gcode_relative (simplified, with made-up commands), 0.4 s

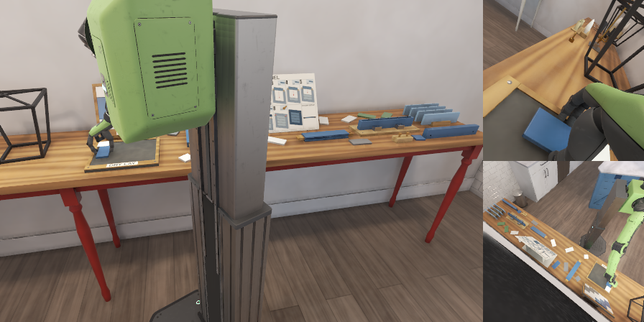R 87 -693 29, 0 3 -100, 93 -37 -1, 46, tips 14 16 124, 24 76 126, 6 77 125, -10 43 55. Base. Camera 218 541 628, -50 -71 -51, -83 56 2

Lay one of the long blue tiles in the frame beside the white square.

G91 G1 X-0.4 Y0.2 Z2.2 A0.4 B-4.9 C0.7 S54.4
M100 (thumb) -0.7 -12.7 0.8
M100 (index) 0.2 9.5 0.3
M100 (middle) 0.1 8.0 0.8
